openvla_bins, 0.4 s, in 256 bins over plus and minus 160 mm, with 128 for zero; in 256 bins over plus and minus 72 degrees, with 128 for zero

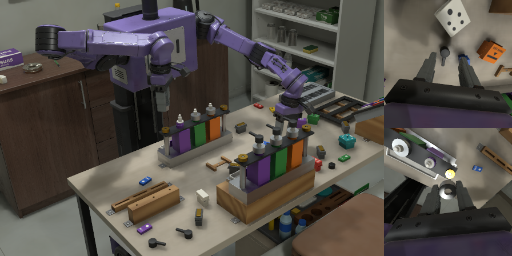R -96 -77 1627, 4 88 47, -22 47 -86, 35. L 334 28 1747, -11 91 39, -85 12 -51, 48. Base. Camera 926, -5 -88 -47

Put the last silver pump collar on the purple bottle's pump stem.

156 116 141 126 88 107 68 128 128 128 128 128 128 131 128 128 128
